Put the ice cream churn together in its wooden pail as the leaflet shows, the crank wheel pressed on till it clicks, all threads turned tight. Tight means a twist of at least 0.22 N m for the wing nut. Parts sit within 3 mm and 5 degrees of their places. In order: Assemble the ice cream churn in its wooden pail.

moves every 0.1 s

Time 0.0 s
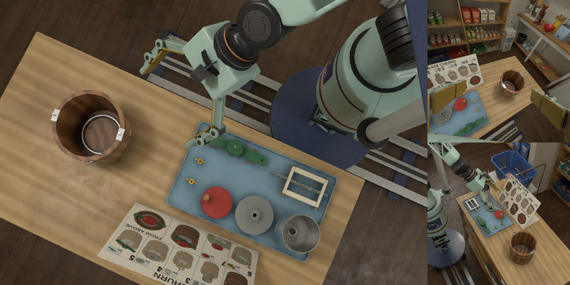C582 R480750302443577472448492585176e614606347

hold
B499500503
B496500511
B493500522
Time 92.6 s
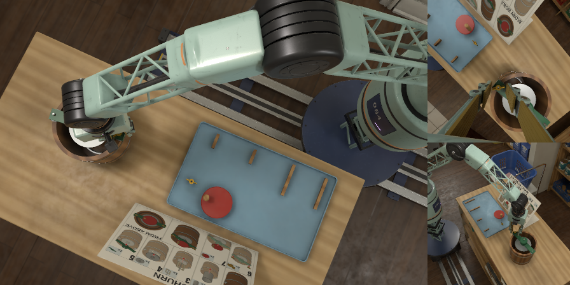C582 R439816299500600500406500467045e536665312

R500500500500461500500
R500500500500462500500
R500500500500462500500
R500500499500461500500
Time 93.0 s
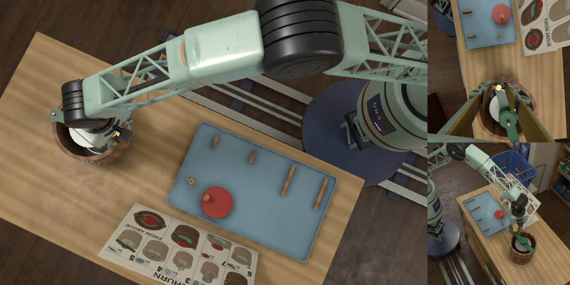C582 R439816299500600500441500419045e536665311

R500500500500461500500
R500500501500462500500
R500499500500462500500
R500500500500461500500
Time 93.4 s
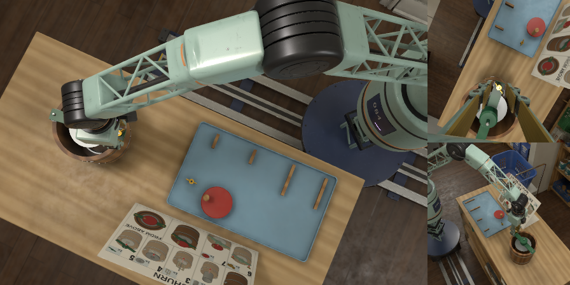C582 R439816299500600500497500400045e536665311

R500500500500461500500
R500500500500462500500
R500500500499462500500
R500500500499462500500
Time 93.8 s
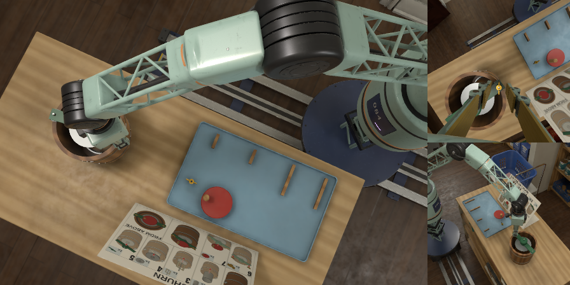C582 R439816299500600500555500416045e536665311

R499500500500462500500
R500500500500461501500
R500500500500461501500
R500499500500462500500
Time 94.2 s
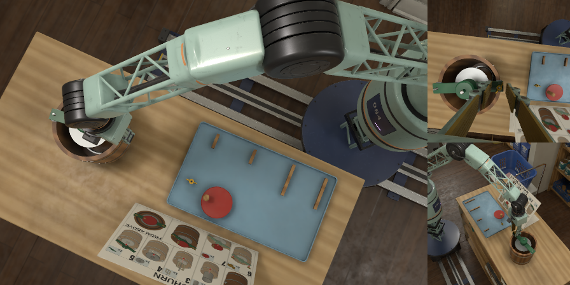C582 R439816299500600500593500462045e537665311

R500500499500462500500
R500501500500462500500
R500500501500461500500
R500500500500461500500
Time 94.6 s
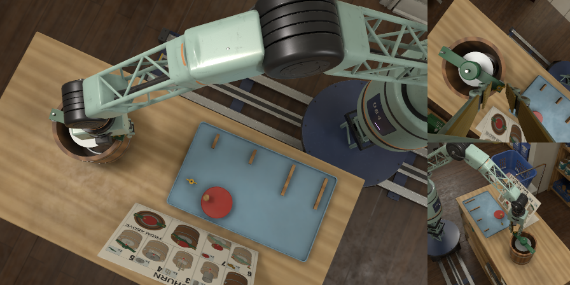C582 R439816299500600500598500521045e536665311

R500500500500462500500
R500500500500462500500
R500500500500462500500
R500500500500461500500
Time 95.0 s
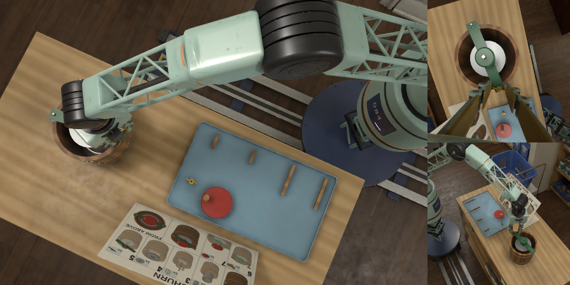C582 R439816299500600500569500573045e536665311

R500500500500461500500
R500500500500462500500
R500500500499464500500
R500500500499475500500
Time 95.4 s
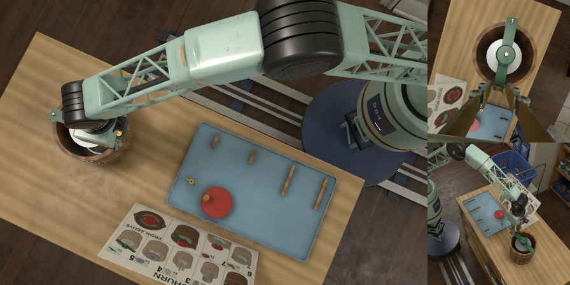C582 R439816299500600500517500599045e536665311

R500500500500487500460
R500500500500494500460
R500500500500498500460
R500500500500500500460
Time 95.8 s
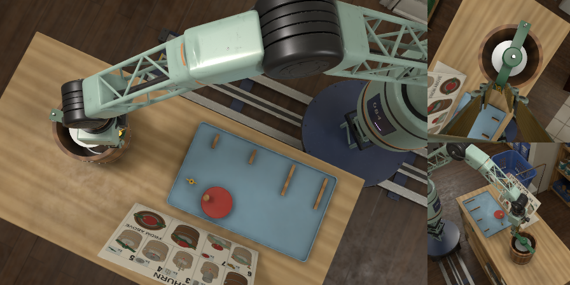C582 R439816299500600500503500600031e536665311

R500500500500500500469
hold
hold
hold
hold
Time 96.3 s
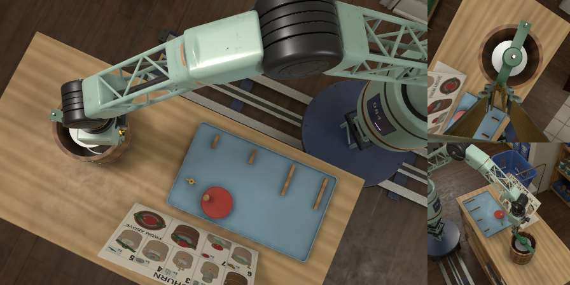C582 R439816299500600500503500600014e536665311

R500500500500517500500
R500500500500534500500
R500500500500539500500
R500500500500539500500
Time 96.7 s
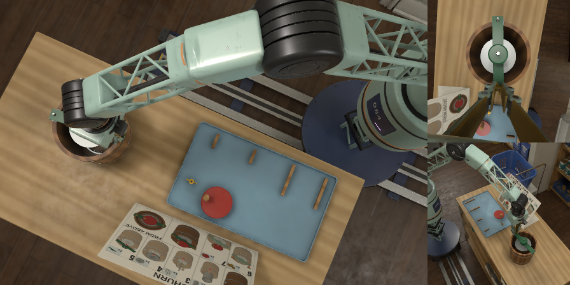C582 R439816299500600500550500587014e536665312

R500499500500539500500
R499499500500539500500
R499499499501538500500
R499499499501538500500
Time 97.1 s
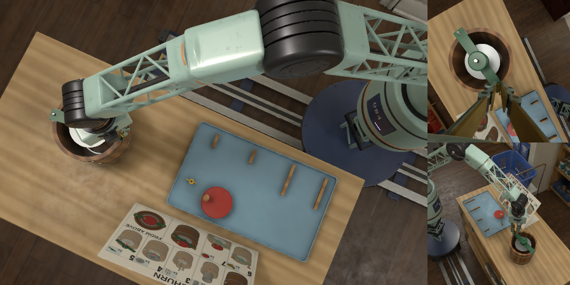C582 R439816299500600500590500544014e536665311

R499499499500539500500
R499499500500539500500
R499499500500539500500
R499499499500538500500
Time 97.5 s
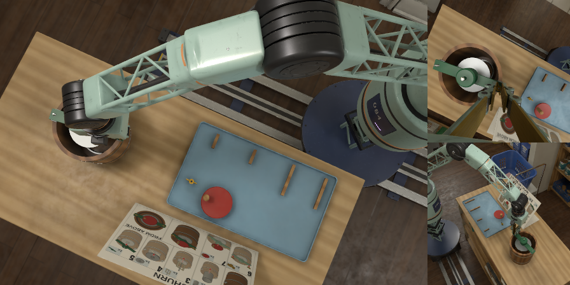C582 R439816299500600500599500484014e536665311

R498499499500538500500
R498499499500539500500
R498499500500539501500
R498499500500539501500
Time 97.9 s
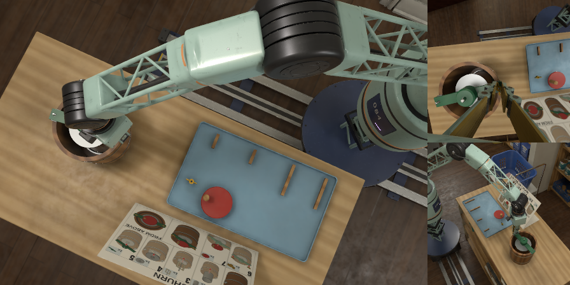C582 R440816298500600500573500431014e536665311

R498499500500539500500
R498499500500538500500
R498499501500538501500
R497499501500539501500
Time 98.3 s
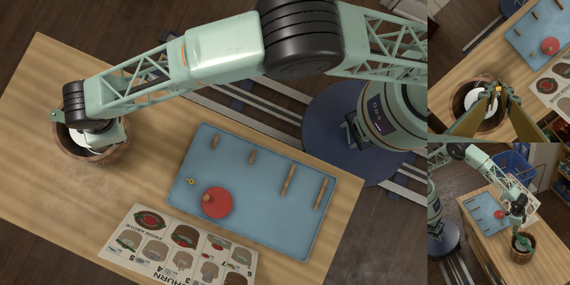C582 R440816298500600500521500402014e537665311

R497499501500539500500
R497499501501538500500
R498499501501539501500
R498499501501539501500
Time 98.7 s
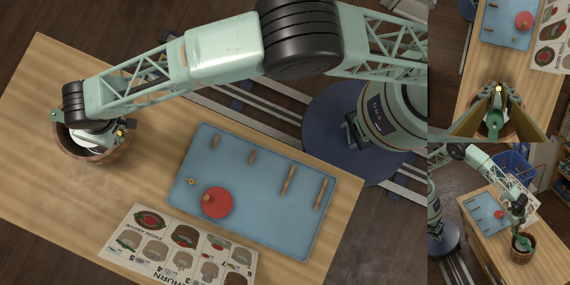C582 R440816298500600500461500408014e536665311

R497499502500538501500
R497499501500539501500
R497499501500539501500
R497499501500539501500
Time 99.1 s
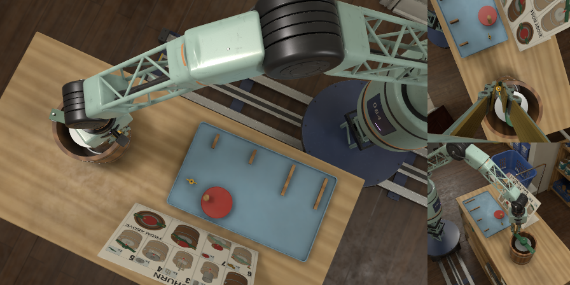C582 R440816298500600500416500446014e536665311

R497499501500538500500
R498499501501538500500
R498499501501539501500
R498499501500539501500
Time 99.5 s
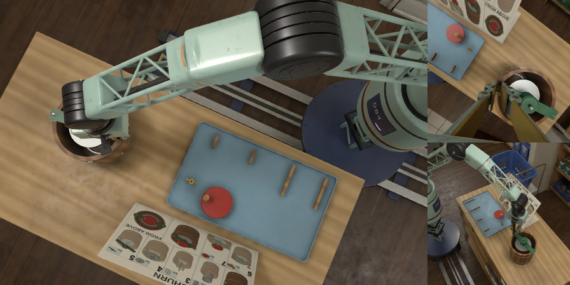C582 R439816298500600500400500503014e536665311

R498499501500539501500
R498499501500539500500
R499499501500538500500
R499499501501538500500
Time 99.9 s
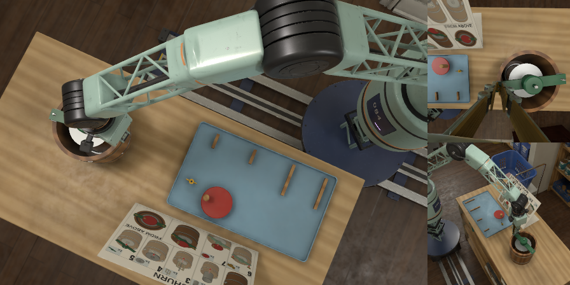C582 R439816298500600499419501559014e536665312

R499499501501539500500
R499499501500539500500
R499499501500536500500
R500499500500525500500
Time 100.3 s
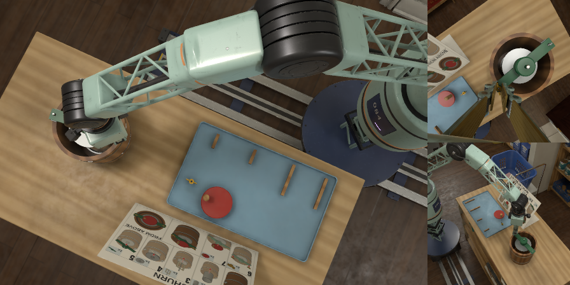C582 R439816299500600500463500593014e536665312

R500499500500513500530
R500499500500505500500
R500499500500502500500
hold
